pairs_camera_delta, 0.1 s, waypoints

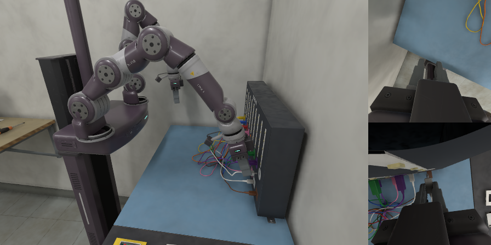R 206 158 670, 38 87 31, -18 40 -90, 15. L -43 -126 1136, 9 91 41, 13 39 -91, 26. Base. Camera 562, -3 -92 -40

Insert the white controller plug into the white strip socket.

R: position x=+10 y=+1 z=-2 rotation rx=+0.0 ry=-0.8 rz=-0.4 grip=-15 | L: position x=+0 y=+0 z=+0 rotation rx=+0.0 ry=+0.8 rz=+0.1 | base forward=+0 left=-1 turn_left=+0.0
